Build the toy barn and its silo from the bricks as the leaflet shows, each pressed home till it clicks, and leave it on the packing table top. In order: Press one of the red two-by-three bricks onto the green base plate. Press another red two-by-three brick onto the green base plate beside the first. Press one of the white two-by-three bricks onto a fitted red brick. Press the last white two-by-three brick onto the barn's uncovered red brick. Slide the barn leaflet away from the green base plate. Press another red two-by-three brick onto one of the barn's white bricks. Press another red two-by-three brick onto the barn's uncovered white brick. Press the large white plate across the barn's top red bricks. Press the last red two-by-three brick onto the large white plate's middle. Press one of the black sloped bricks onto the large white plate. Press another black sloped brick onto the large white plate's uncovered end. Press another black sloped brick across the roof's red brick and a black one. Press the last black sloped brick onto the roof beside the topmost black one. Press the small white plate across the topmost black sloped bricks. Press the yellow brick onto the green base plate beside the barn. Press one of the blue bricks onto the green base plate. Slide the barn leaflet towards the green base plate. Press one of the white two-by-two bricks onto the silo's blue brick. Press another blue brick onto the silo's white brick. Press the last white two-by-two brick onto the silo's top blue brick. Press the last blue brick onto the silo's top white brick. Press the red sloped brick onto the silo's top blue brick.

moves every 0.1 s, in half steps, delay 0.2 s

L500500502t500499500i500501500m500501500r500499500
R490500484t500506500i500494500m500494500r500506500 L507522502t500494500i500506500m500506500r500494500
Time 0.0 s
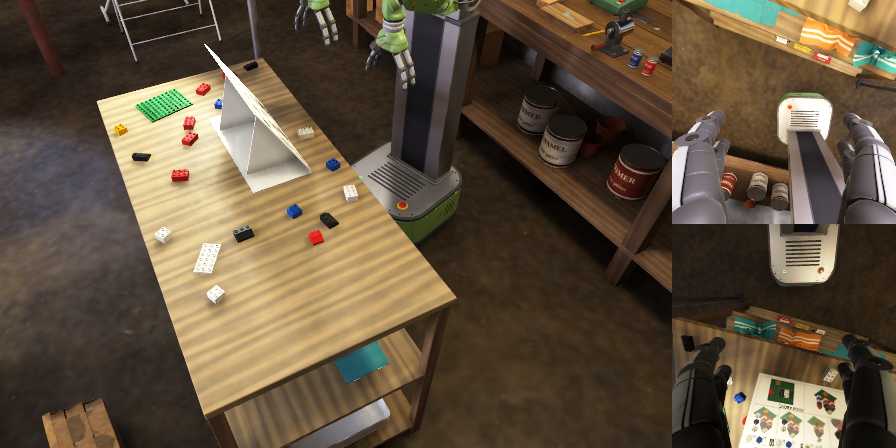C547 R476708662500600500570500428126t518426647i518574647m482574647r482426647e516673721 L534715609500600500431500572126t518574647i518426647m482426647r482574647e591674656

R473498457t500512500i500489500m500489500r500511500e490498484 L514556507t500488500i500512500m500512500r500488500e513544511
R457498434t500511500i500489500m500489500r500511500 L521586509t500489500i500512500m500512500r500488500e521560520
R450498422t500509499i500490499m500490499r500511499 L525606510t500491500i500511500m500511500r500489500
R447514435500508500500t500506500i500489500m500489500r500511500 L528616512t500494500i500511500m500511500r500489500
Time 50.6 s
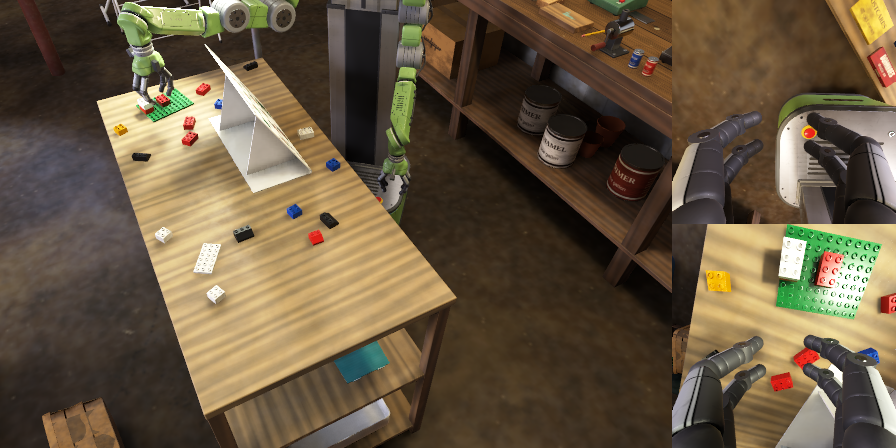C547 R355730607499600500556500583044t518470647i518530647m482530647r482470646e413686656 L547854630500600500403500525049t518533646i518467646m482467646r482533646e560745691

R586448421500480500500
R586448423500482500500e530474456
R586448423500482498500e529474452
R586450421500480498500
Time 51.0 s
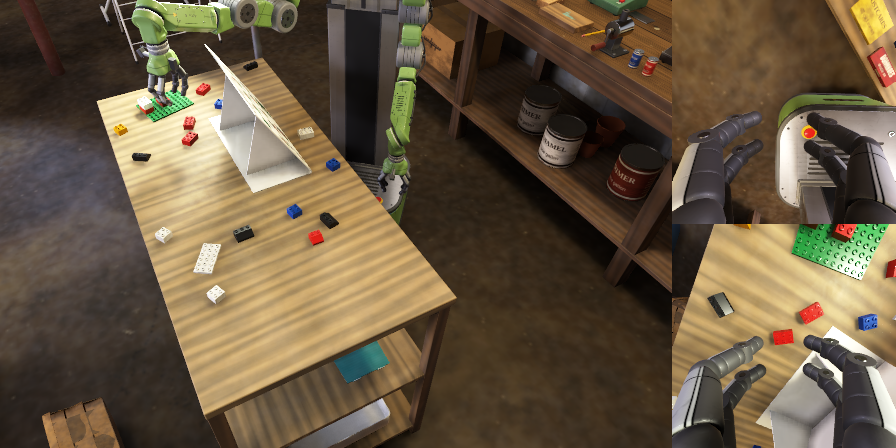C547 R374719590499600501543499590044t518470647i518530647m482530647r482470646e421679647 L547854631500600500403500525049t518533646i518467646m482467646r482533646e560745691

R586448423498480499500
R585448426498480500500
R585446426500482500500e532460447
R587444427500482498500
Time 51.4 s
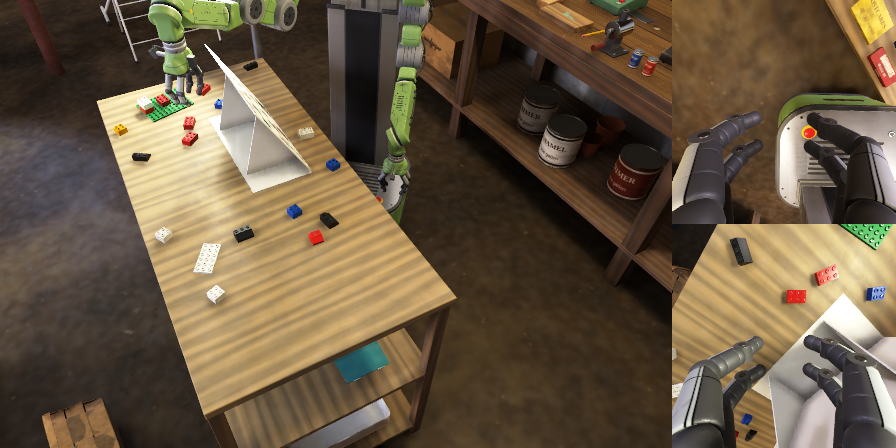C547 R393708572499600501529499596044t518470647i518530647m482530647r482470646e428670636 L547854630500600500403500525049t518533646i518467646m482467646r482533646e560745691

R588444429498482499500
R587442433498484500500
R592438447498486500500
R600442461498490500500
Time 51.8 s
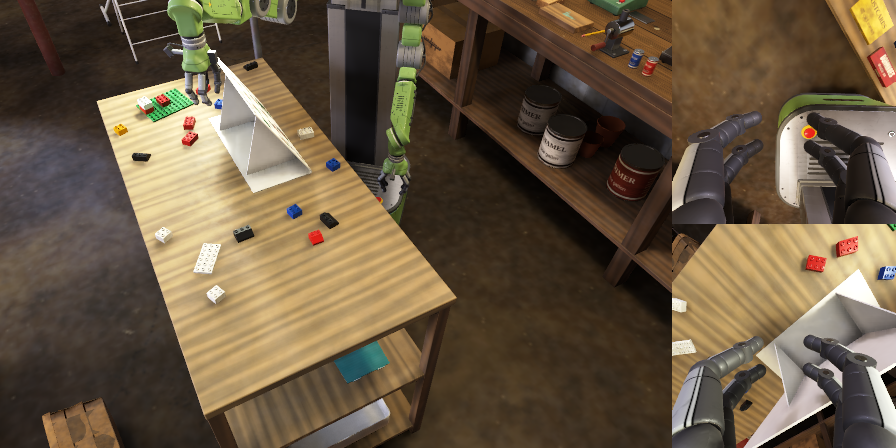C547 R412696556500600501516499599044t518470647i518530647m482530647r482470646e436659624 L547854630500600500403500525049t518533646i518467646m482467646r482533646e560745691

R610468477498490499500
R619498491498490499500
R620528502498490500500
R612548512500490500500
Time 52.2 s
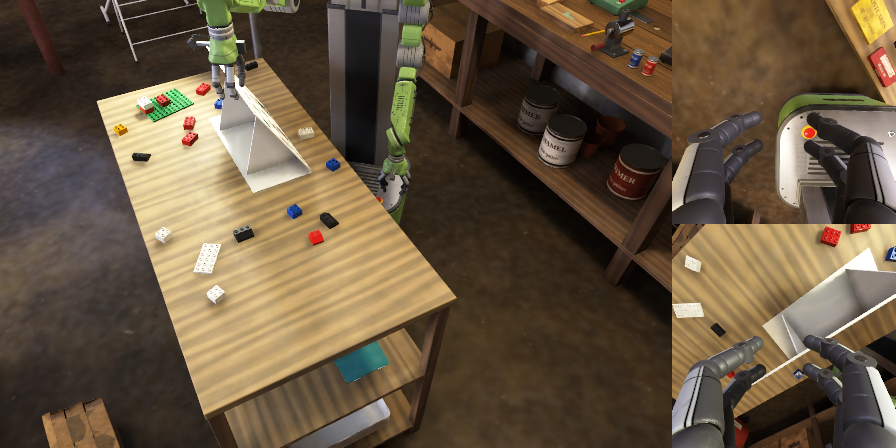C547 R432689550500600501509499600044t518470647i518530647m482530647r482470646e448653621 L548854631500600500403500525049t518533646i518467646m482467646r482533646e560745691

R590568531500488498500
R568582551500486498500
R548588569502484500500
R534590580502482500500
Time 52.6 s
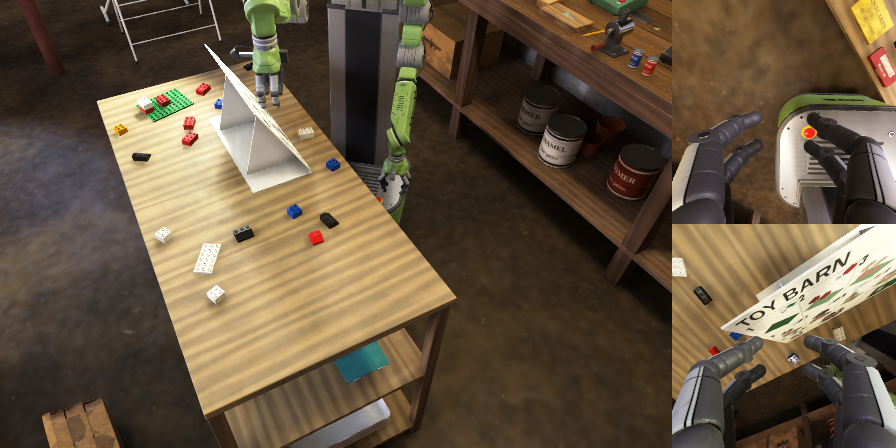C547 R455701554499600500500500600044t518470647i518530647m482530647r482470646e459669628 L548854630500600500403500525049t518533646i518467646m482467646r482533646e560745691

R525592585501482498500
R519590586502480500500
R517590586502480500500
R517592586502482500500
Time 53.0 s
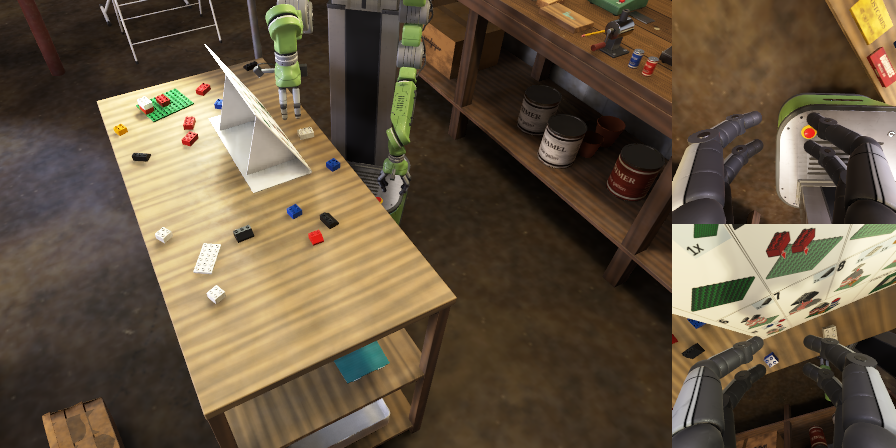C547 R462721571500600499487501599044t518470647i518530647m482530647r482470646e462688646 L548854631500600500403500525049t518533646i518467646m482467646r482533646e560745691

R516592589502482500500e504584583 Le499500496
R515588585502482500500e501582580 Le500496498
R513578569502484500500e502568565 Le500496498
R508564550502488500500
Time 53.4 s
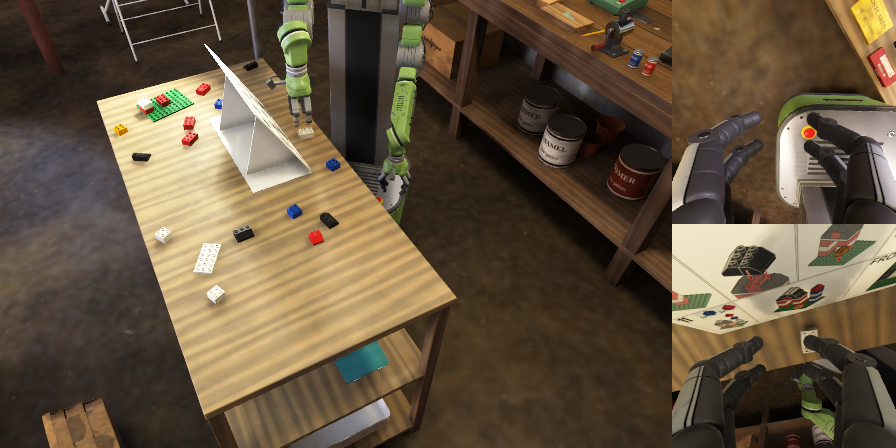C547 R466741589500600499473501596044t518470647i518530647m482530647r482470646e463706665 L548854631500600500403500525049t518533646i518467646m482467646r482533646e560744690

R502538526
hold
R500500502
hold
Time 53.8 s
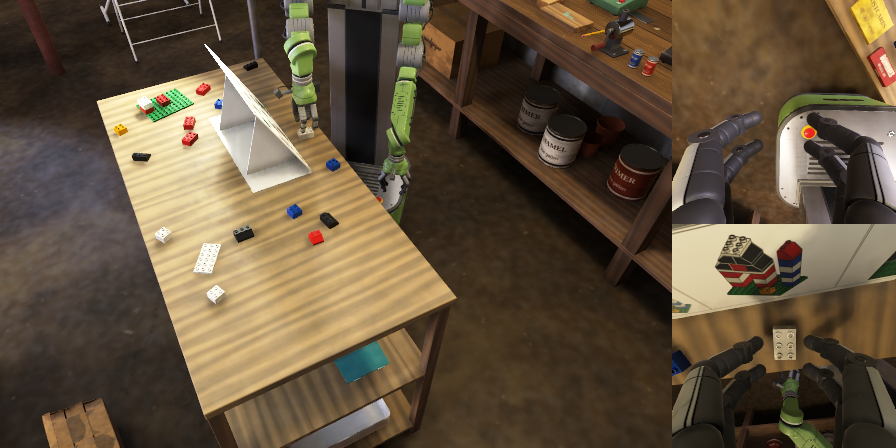C547 R468752598500600499466501594044t518470647i518530647m482530647r482470646e463713671 L548854631500600500403500525049t518533646i518467646m482467646r482533646e560744690

R500502502
R498514500
R498528500
R499534502
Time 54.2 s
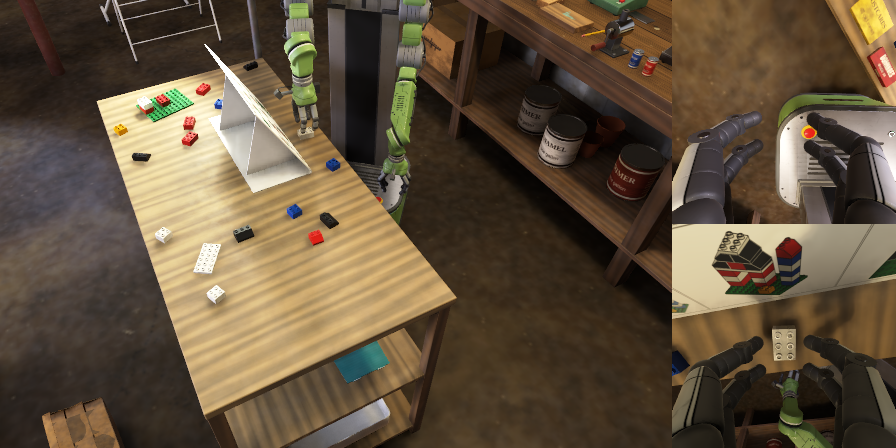C547 R468753598500600500466500594044t518470647i518530647m482530647r482470646e463714671 L548854631500600500403500525049t518533646i518467646m482467646r482533646e560744690

R499532502
R500520502
hold
hold
